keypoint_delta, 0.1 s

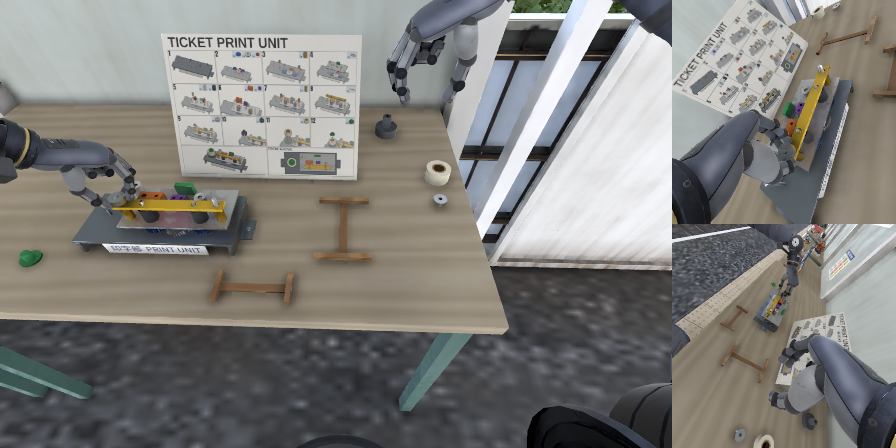R 127 235 441, 0 100 0, -99 0 11, 45, tips 15 17 124, 23 76 125, 7 76 125, -10 41 66, -21 39 60. L -400 415 413, 0 100 0, -68 0 -74, 21, tips 15 -29 124, 23 -66 125, 6 -65 125, -10 -43 55, -22 -42 51. Base. Head -14 50. Camera 1377, -1 77 64, 100 1 0

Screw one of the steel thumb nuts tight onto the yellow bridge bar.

R500500500505500499496500500t500501500i500500500m500500500r500500500l500500500 L500499499510500512490500489t498478492i498514496m500512495r500500500l501500501 B500500500 E501500
